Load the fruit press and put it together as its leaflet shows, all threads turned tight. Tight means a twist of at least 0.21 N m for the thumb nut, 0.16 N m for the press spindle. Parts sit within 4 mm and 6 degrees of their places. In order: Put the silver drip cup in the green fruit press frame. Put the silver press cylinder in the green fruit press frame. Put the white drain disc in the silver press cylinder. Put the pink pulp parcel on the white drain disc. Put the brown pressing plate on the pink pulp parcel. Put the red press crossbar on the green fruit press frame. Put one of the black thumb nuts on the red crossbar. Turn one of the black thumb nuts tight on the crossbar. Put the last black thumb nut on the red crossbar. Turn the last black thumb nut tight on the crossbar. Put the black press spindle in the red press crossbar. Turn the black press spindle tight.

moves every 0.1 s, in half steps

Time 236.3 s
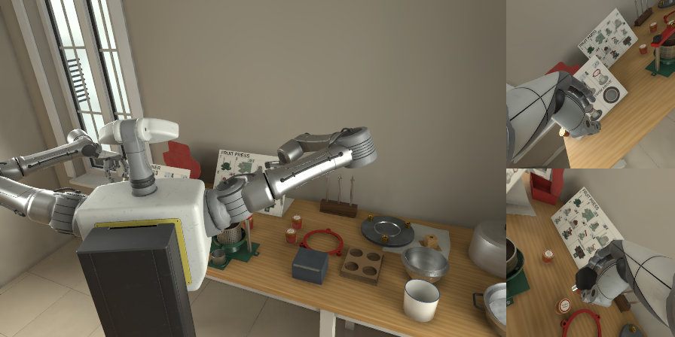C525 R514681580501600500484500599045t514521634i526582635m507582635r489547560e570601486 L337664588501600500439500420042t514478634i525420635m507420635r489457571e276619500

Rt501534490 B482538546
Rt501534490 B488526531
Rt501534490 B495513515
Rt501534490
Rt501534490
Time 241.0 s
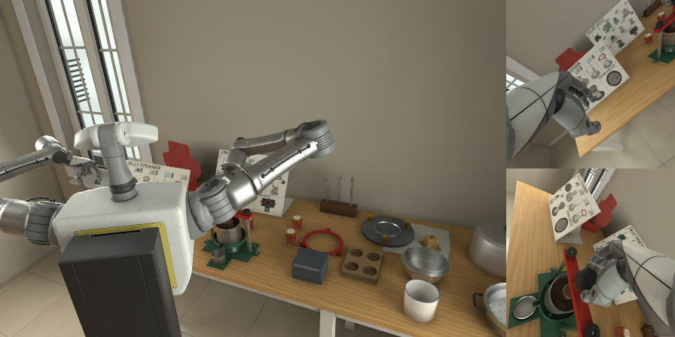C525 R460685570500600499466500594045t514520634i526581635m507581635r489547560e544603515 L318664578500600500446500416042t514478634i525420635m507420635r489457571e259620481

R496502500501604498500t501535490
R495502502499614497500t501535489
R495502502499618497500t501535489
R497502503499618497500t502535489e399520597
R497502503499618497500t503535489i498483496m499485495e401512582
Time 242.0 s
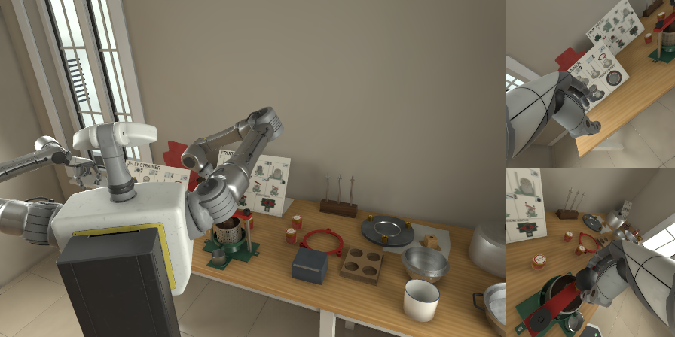C525 R460686569500600500599500490045t514520634i525581635m506581635r489547560e505599548 L318664578500600500446500416042t514478634i525420635m507420635r489457571e259620481

R504500506500618500500t503534490
R504500506500620500500t503534490
R506502505502620501500t503534490m500484495
R506502505502620501500t503534490e542524486
R507500503501618503500t502533490i498481496
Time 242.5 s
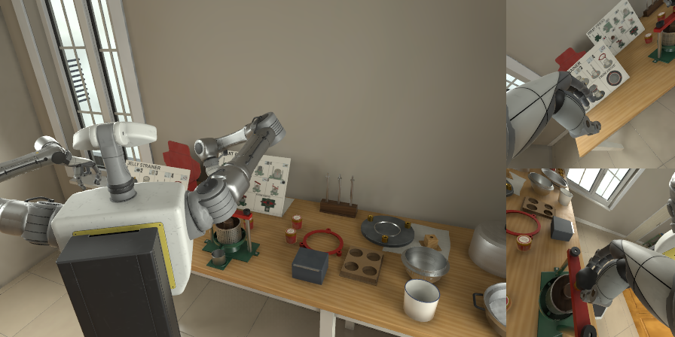C525 R459686570501600500541500409045t514521634i526582635m506581635r489547560e509605548 L318664578500600500446500416042t514478634i525420635m507420635r489457571e259620481

R508502501499618502500t502533490
R508500501501620503500t502533490
R507500499501620503500t502533490
R507502499501620503500t502533490m500483495
R507500499501620503500t502533490
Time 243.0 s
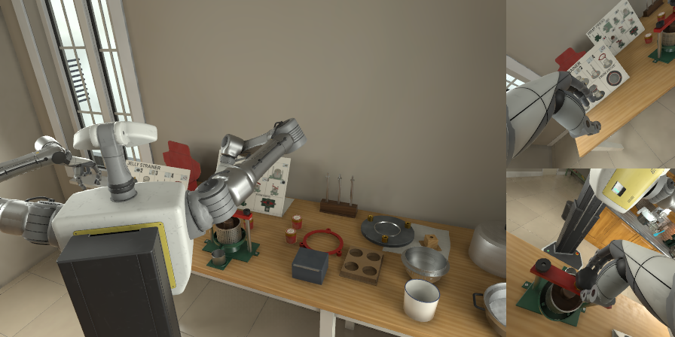C525 R460686570500600500442500419044t514521634i526582635m507581635r489547560e527608536 L318664578500600500446500416042t514478634i525420635m507420635r489457571e259619481

R505500498502620501500t502533490
R504502495502618501500t502533490
R504500495501598503500t501519496i499489498m500491497
R503500497501558503500t500502500i500499500m500499500
R503500497501522503500t500499500i500501500m500501500
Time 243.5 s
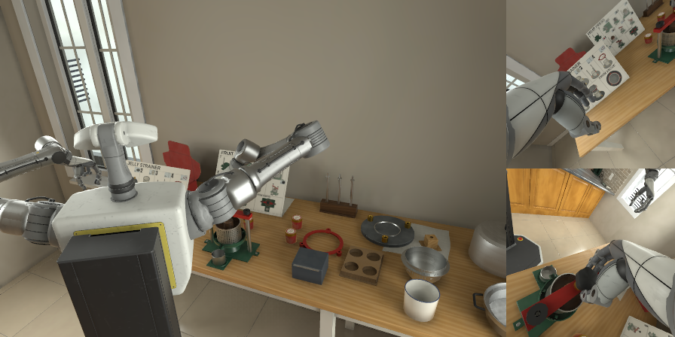C525 R460686570500600500401500489045t514520634i526582635m507582635r489547560e542606520 L318664578500600500446500416042t514478634i525420635m507420635r489457571e259619481

hold
Ri500501500m500501500
Rt500499500i500501500
Rt499496500i500504500m500504500
Rt499492500i499507500m500507500r500498505
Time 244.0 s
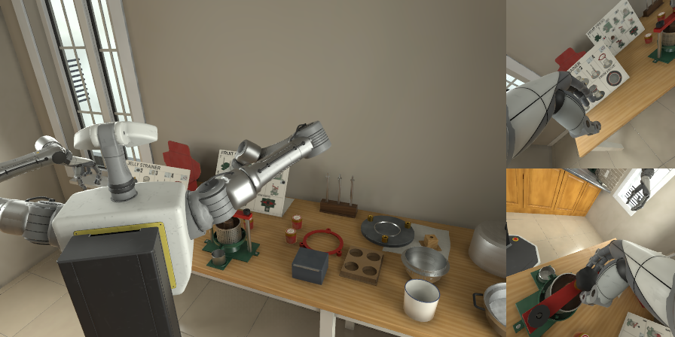C525 R460686570499600500400499494050t513518634i526585635m507584635r489547560e543606519 L318664578500600500446500416042t514478634i525420635m507420635r489457571e259619481

Rt499494500m500507500r500497507
R499498497500488500500t500498500i500502500m500503500r500497507
R498498499501446498500i500499500m500499500r500499506
R500498500501404498500i500497500m500497500e445516572
R499496502498384499500r500500503
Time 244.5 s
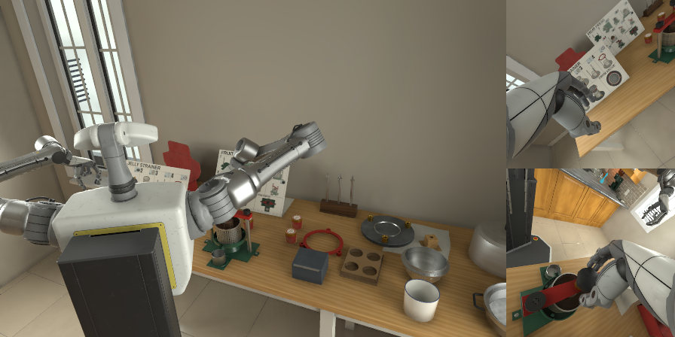C525 R461686570500600501408500460060t512513634i526590635m507589635r489544570e538608525 L318664578500600500446500416042t514478634i525420635m507420635r489457571e259620481

R497494503498380499500
R496496500498380499500
R497496497501380498500e410500573
R500496496501382498500
R499496497502382496500
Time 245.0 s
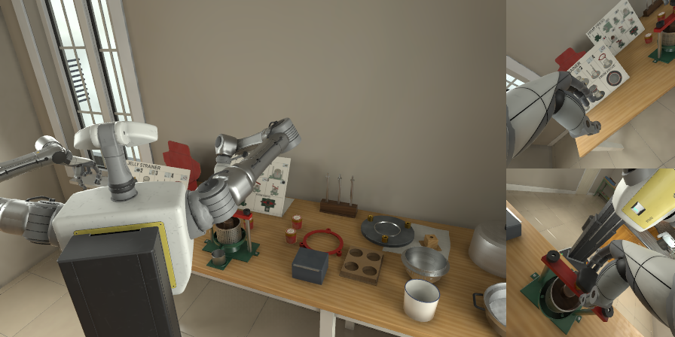C525 R460686570498600500489500401059t512513634i525588635m507588635r489543571e519609543 L318664578500600500446500416042t514478634i525420635m507420635r489457571e259619481

R499498497500380496500
R498498499500380496500e433478531
R498496499501380498500
R501496498501380498500
R502496496501382498500e474466504
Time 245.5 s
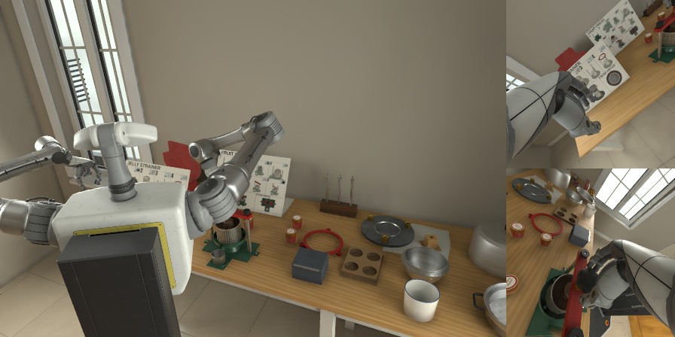C525 R460686570499600500581501442059t512513634i525588635m507588635r489543571e506603548 L318664578500600500446500416042t514478634i525420635m507420635r489457571e259620481

R502498496501382498500
R501498498503380499500
R503498499503380499500
R503496499503380499500e535466467
R501496498503382499500
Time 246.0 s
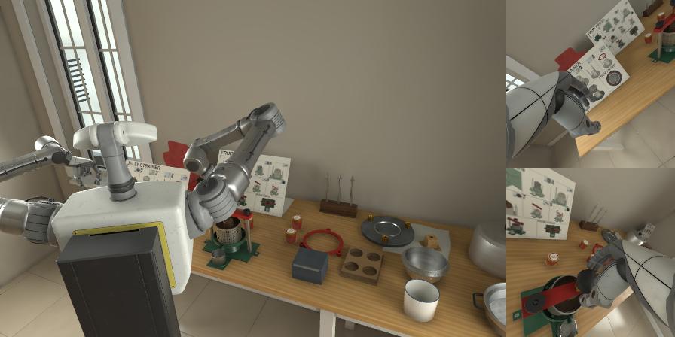C525 R460686570500600499591501541059t512513634i525588635m507588635r489543571e510595544 L318664578500600500446500416042t514478634i525420635m507420635r489457571e259619481

R501496498502380501500
R503496497500380500500e586484432
R503498497500380500500
R502500496501382503500
R502500495501388503500e585506414
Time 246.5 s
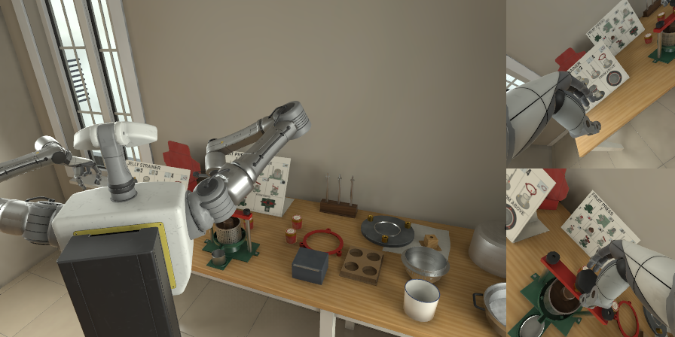C525 R460686570501600499509501600059t512513634i525588635m507588635r489543571e530592527 L318664578500600500446500416042t514478634i525420635m507420635r489457571e259619481

R504500495501396503500t500502500i500498500m500498500
R503498497500410504500t501505500i500495500m500495500
R502498501502430505500
R501496503502462505500t501504500i500495500m500495500e509500484
Rt501504500i500495500m500496500
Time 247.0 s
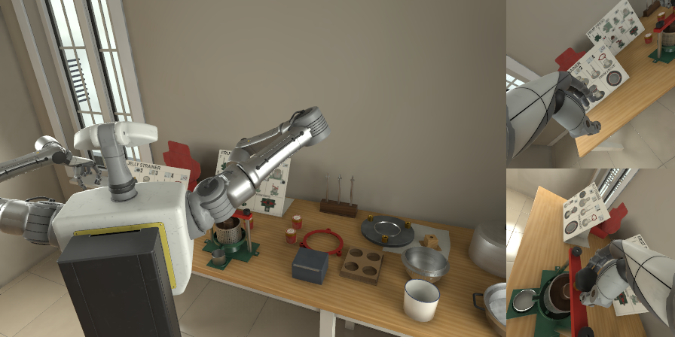C525 R460686570501600500444501583050t513517634i525583635m507583635r489543571e541592514 L318664578500600500446500416042t514478634i525420635m507420635r489457571e259620481

Rt501511499m500495499r500500499
Rt502528494i499488498m499489497r500500497
R499498497500508500500t504542487i498481496m499482494
R499498497500532500500t504539488i498482496m499484495r500500497
R497498497500558500500t503537489i498480496m500483495r500500497
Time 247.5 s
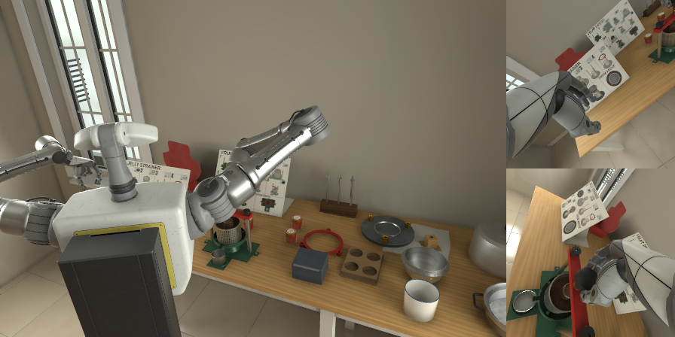C525 R460686570500600499451501587044t514521634i526582635m506580635r489543568e540592515 L318664578500600500446500416042t514478634i525420635m507420635r489457571e259620481

R496498498500582500500t502531492i498483497m500485496r500500497
R496498500500600500500t502525494i499486497m500488497r500500497
R496498500501612498500t501519496i499490498m500492498r500501497e417496592
R496498500501618498500t500514498i499493499m500495499r500501497
R496498500502620496500t500511498i499495499m500497499r500501497e396504593
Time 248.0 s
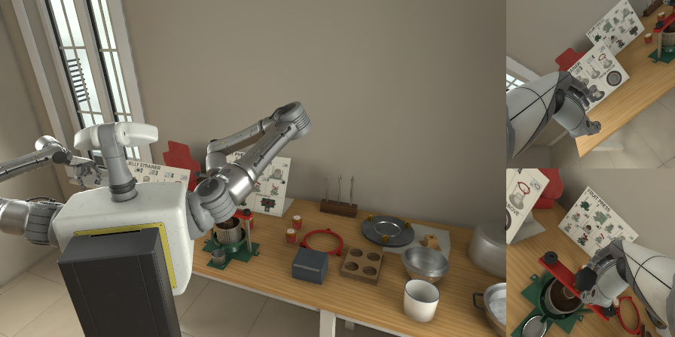C525 R460686570499600499535502594045t513518634i526580635m507579635r489544563e526592531 L318664578500600500446500416042t514478634i525420635m507420635r489457571e259620481

R497498501502620496500t500509499i500497500m500499500r500501498
R497498501502618496500t500510499r500501499e412522568
R497498503501618498500t501516498i500495499m501496499
R499500502499620497500t501520496i499492498m500494498r500501500e443532542
R498500504498620499500t501519496r500501499
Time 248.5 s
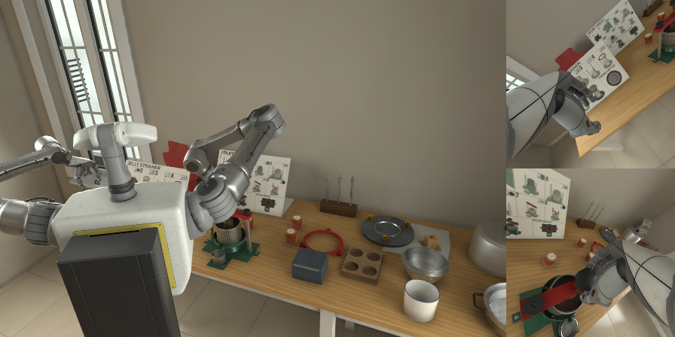C525 R460687569500600500599500517046t513518634i526581635m507580635r489546561e507597546 L318664578500600500446500416042t514478634i525420635m507420635r489457571e259620481

R500500504500620500500t501518497i499492499
R501500503500620500500t501519497i499491499m500492498
R503500503500620500500t501522495i499488498m501489497e508534506
R503500503500620500500t500521496
R504500502502620501500t500519496i499488498m500490497
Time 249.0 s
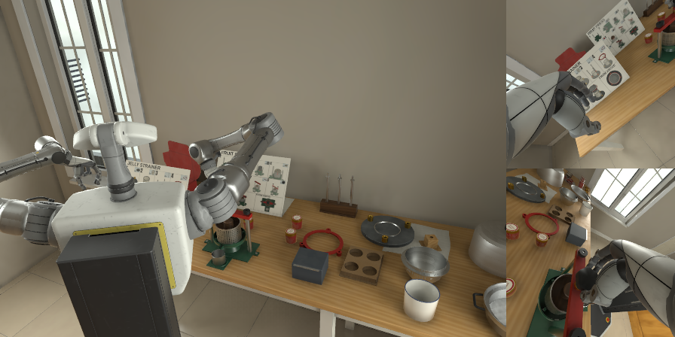C525 R459687570500600500563500422045t514520634i526582635m507581635r489546560e507606549 L318664578500600500446500416042t514478634i525420635m507420635r489457571e259619481

R505500502502618501500t500518496
R505500502500620500500t500517497i499489498m500490498e557518471
R506500501499620502500t500517497
R504498500501620503500t500517497
R504500500501620503500t500517497m500491498
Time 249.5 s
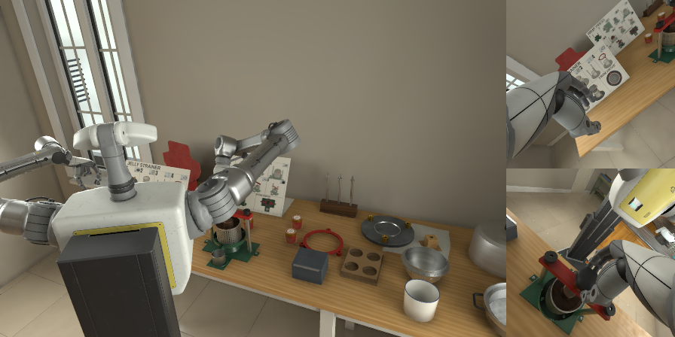C525 R459687570501600500465500406045t514520634i526582635m507581635r489546560e523610541 L318664578500600500446500416042t514478634i525420635m507420635r489457571e259619481

R504500500502620501500t500517497
R505500498502620501500t500516497i498490499e577486423
R505500498501620503500t500516497
R503498497501608503500t500511498i499494499m500494499
R503498499501568503500t500503500i500499500m500499500
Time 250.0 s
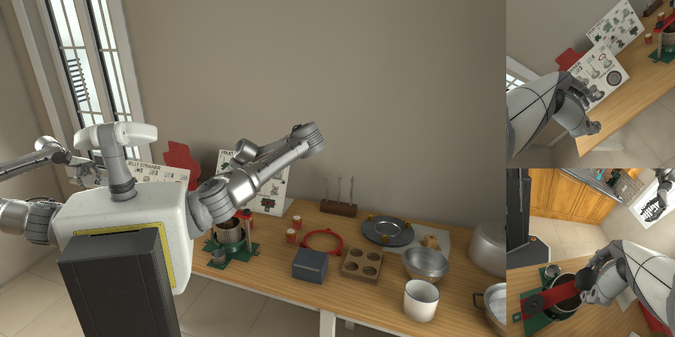C525 R460687570501600500402501482046t513519634i526582636m507581635r489546560e540607522 L318664578500600500446500416042t514478634i525420635m507420635r489457571e259619481

R503498499501528503500t500499500i501500500m500501500
Ri500501500
Ri500501500m500501500
Rt500499500m500501500
Rt499496500i500504500m500504500
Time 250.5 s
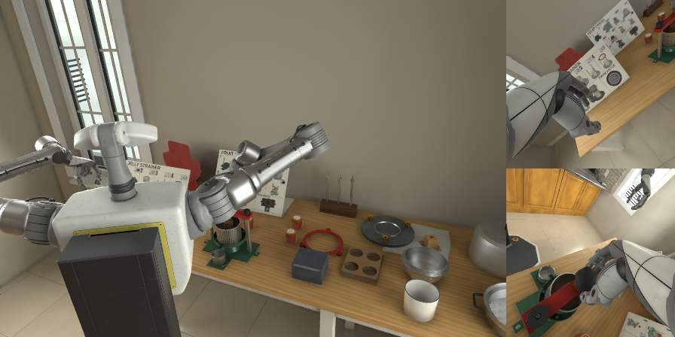C525 R460687570500600500400500494050t513518634i527584636m507583636r489546560e542607519 L318664578500600500446500416042t514478634i525420635m507420635r489457571e259619481

Rt499495500i499506500m500506500r500498504
Rm500504500r500497507
Ri499501500r500497507
R499498497500486500500r500499506
R499498497500444500500r500500504
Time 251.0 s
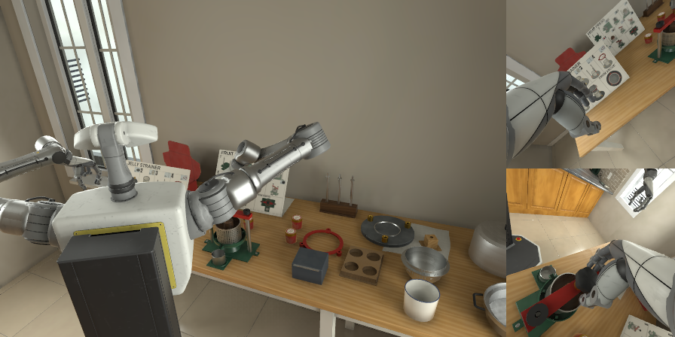C525 R460687570500600500401500486059t512513634i525588636m507588636r489543569e542607520 L318664578500600500446500416042t514478634i525420635m507420635r489457571e259619481

R501498498501404498500
R498496499500384500500r500500502e429516584
R498496499500382500500
R499496497499382497500
R499496497499380497500
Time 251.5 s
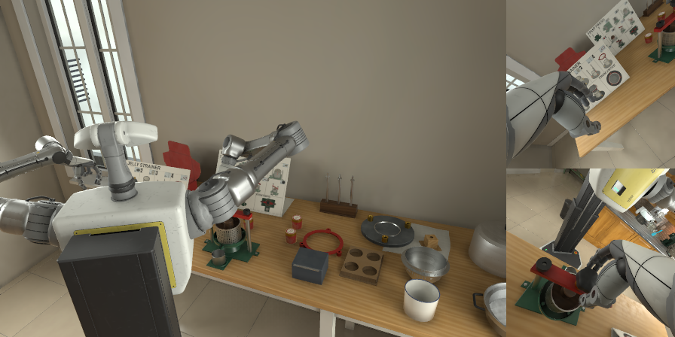C525 R460687570499600500459500409059t512513634i525588636m507588636r489543571e527611537 L318664578500600500446500416042t514478634i525420635m507420635r489457571e259619481

R499496497499380497500e412496563
R499498497501380498500
R499498497502382496500
R501498498502382496500e436478530
R501498498502380496500
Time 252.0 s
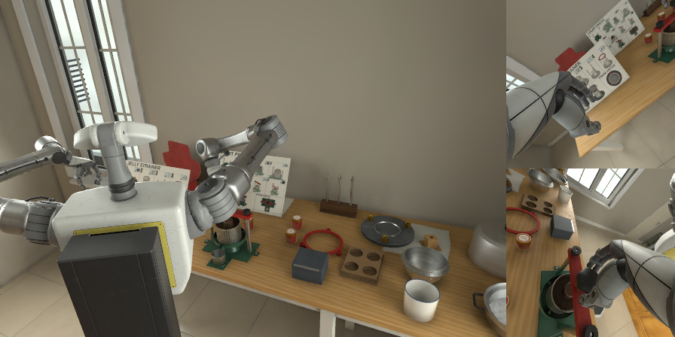C525 R460687570499600500558501419059t512513634i525588636m507588636r489543571e510607548 L318664578500600500446500416042t514478634i525420635m507420635r489457571e259619481

R501498498502380496500e453458512
R501498498501380498500e462444502
R502496496501380498500
R502496496501380498500
R503498497501382498500e516466479
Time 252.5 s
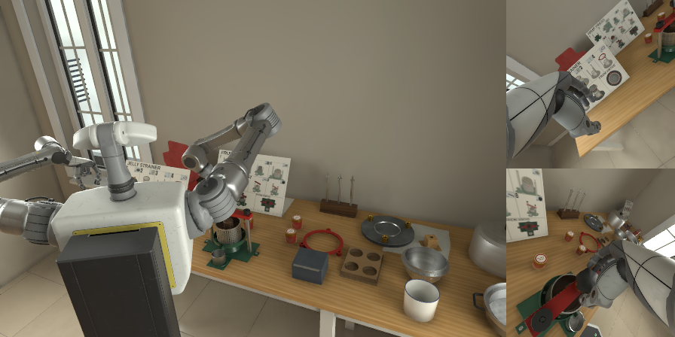C525 R460687570499600499599501511059t512513634i525588636m507588636r489543571e505596547 L318664578500600500446500416042t514478634i525420635m507420635r489457571e259619481

R503498499501382498500
R503498499502382501500
R501498498502380501500
R503498497502380501500
R503498497502380501500
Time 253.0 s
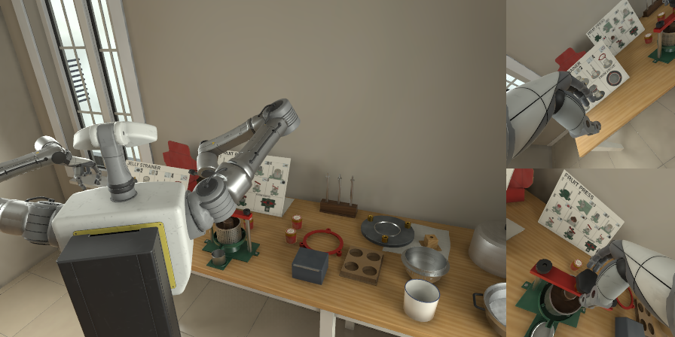C525 R460687570501600499540500592059t512513634i525588636m507588636r489543571e520590536 L318664578500600500446500416042t514478634i525420635m507420635r489457571e259619481

R503498497501384503500
R502500495501388503500
R502500496501396503500t500502500i500498500m500497500e566502427
R502500496500408504500t501505500i500495500m500495500
R500498500500428504500m500495500
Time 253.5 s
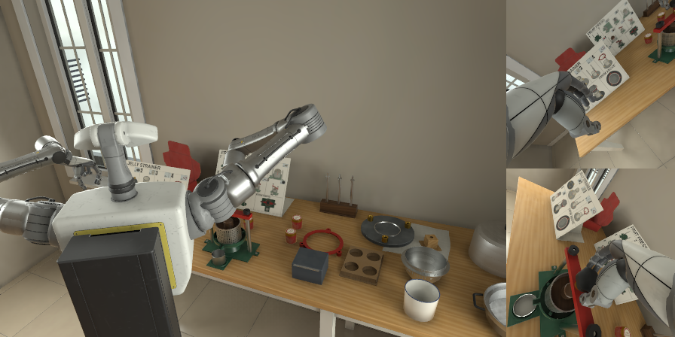C525 R460687570502600499452502588053t513516634i525585636m507585636r489543571e538591517 L318664578500600500446500416042t514478634i525420635m507420635r489457571e259619481

R502496501502462505500t501504500i500495500m500495500
R502496501t501504500i500495500m500496500
R501498498501498503500t500507499i500497499m500497499r500500499
Rt502523496i499490498m499491497r500501497
Rt503538489i498483496m499484494r500500497
